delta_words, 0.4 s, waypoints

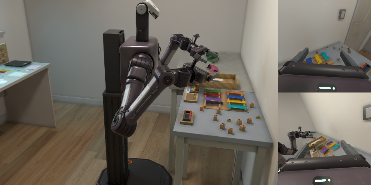R 303 379 1227, 63 7 77, 74 26 -63, 110. L 439 437 1639, 68 29 -67, -72 9 -69, 110. Base. Camera 708, 0 37 93, 100 1 0

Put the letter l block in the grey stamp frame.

R right 68 down 50 away 11 tipnear 6 cw 1 tipleft 6 close 40 L right 0 tipaway 0 B500500500
